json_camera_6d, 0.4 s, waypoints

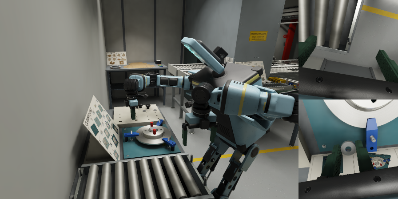R -101 107 1161, 2 94 35, 27 33 -90, 27. L 205 171 766, 2 94 34, 98 -8 16, 110. Base. Camera 622, -1 -94 -34
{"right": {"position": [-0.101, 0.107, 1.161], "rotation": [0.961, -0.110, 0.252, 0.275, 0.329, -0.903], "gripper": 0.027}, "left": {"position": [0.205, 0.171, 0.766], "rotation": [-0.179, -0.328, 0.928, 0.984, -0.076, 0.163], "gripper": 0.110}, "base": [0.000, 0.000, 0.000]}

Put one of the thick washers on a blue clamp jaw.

{"right": {"position": [-0.108, 0.136, 1.110], "rotation": [0.984, -0.067, 0.163, 0.176, 0.334, -0.926], "gripper": 0.014}, "left": {"position": [0.204, 0.171, 0.766], "rotation": [-0.179, -0.329, 0.927, 0.984, -0.075, 0.163], "gripper": 0.110}, "base": [0.000, 0.000, 0.000]}
